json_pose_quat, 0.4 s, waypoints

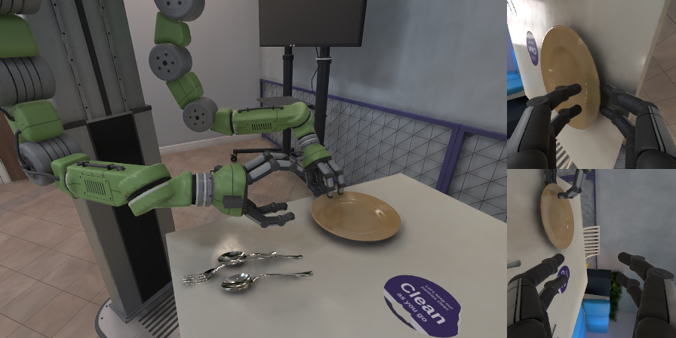R 518 35 168, 61 77 -18, 11 14 98, 79, tips 19 -48 146, 18 47 146, -18 47 146, -18 -48 147. L 505 295 26, 60 -31 -74, -66 34 -67, 29, tips 18 22 145, 18 -23 146, -18 -23 146, -18 22 146. Camera 742 -358 428, -56 71 -43, 80 60 -4
{"right": {"position": [0.518, 0.035, 0.168], "rotation": [0.211, 0.252, 0.726, 0.603], "gripper": 0.079, "thumb": [0.019, -0.048, 0.146], "index": [0.018, 0.047, 0.146], "middle": [-0.018, 0.047, 0.146], "ring": [-0.018, -0.048, 0.147]}, "left": {"position": [0.505, 0.295, 0.026], "rotation": [0.186, -0.487, 0.796, -0.307], "gripper": 0.029, "thumb": [0.018, 0.022, 0.145], "index": [0.018, -0.023, 0.146], "middle": [-0.018, -0.023, 0.146], "ring": [-0.018, 0.022, 0.146]}}

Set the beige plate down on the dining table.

{"right": {"position": [0.518, 0.036, 0.169], "rotation": [0.211, 0.251, 0.726, 0.604], "index": [0.018, 0.048, 0.146], "middle": [-0.018, 0.048, 0.146]}, "left": {"position": [0.471, 0.307, 0.026], "rotation": [0.188, -0.485, 0.796, -0.310], "gripper": 0.082, "thumb": [0.018, 0.059, 0.144], "index": [0.018, -0.045, 0.146], "middle": [-0.018, -0.046, 0.147], "ring": [-0.018, 0.059, 0.144]}}
